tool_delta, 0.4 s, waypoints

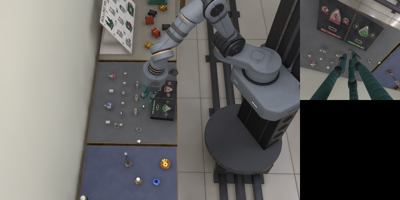R -53 1276 833, -22 97 -3, 86 18 -49, 19. Base. Camera 1345, -2 84 54, 100 3 0

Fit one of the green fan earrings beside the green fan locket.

R496495542480515500499 B500500500
